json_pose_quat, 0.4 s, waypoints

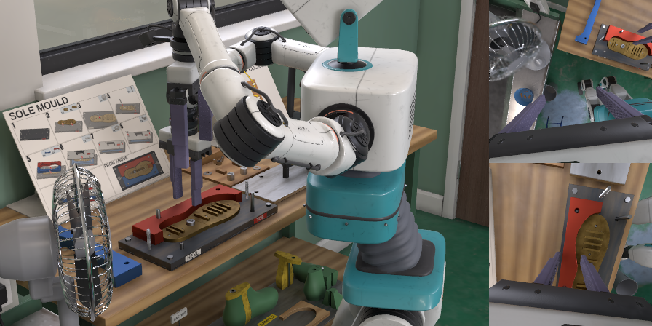R 460 -89 69, 0 0 -100, -91 41 0, 51. L 301 301 359, 0 0 -100, 0 -100 0, 128. Base. Camera -152 1599 887, 25 -89 -38, -97 -26 -1
{"right": {"position": [0.460, -0.089, 0.069], "rotation": [0.000, 0.541, -0.841, 0.001], "gripper": 0.051}, "left": {"position": [0.301, 0.301, 0.359], "rotation": [0.000, 1.000, 0.000, 0.000], "gripper": 0.128}, "base": [0.000, 0.000, 0.000]}

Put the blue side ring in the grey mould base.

{"right": {"position": [0.399, -0.176, 0.163], "rotation": [0.001, 0.541, -0.841, 0.001]}, "left": {"position": [0.301, 0.300, 0.359]}}
